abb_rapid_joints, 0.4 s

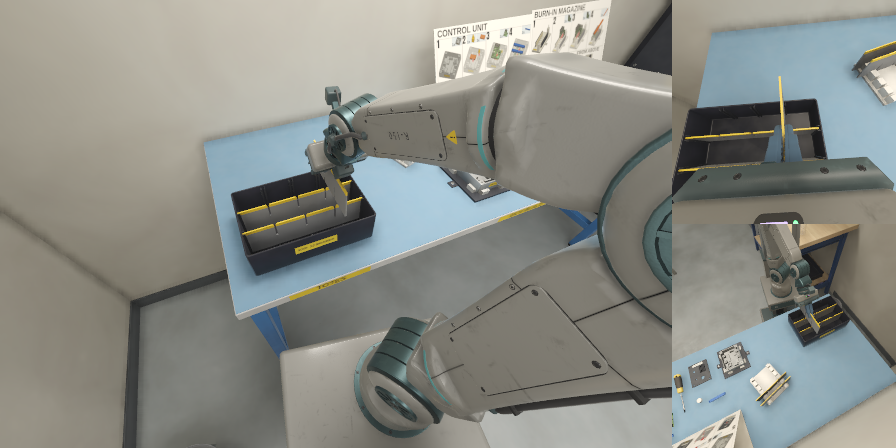R joints -40 -14 -29 133 162 -23 13, 470 52 167, 60 10 -79, 18 -98 1, 2. Torso joints 418. Camera -2 134 563, 61 -13 -78, -21 -98 0
MoveAbsJ [-40.5,-14.5,-29.4,132.7,162.1,-22.9,13.2], vmax, fine, tool0;
g_MoveTo 2.3;
Set_torso [417.7];

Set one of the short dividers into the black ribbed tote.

MoveAbsJ [-43.1,-11.9,-32.7,132.8,165.1,-22.6,10.5], vmax, fine, tool0;
g_MoveTo 0.4;
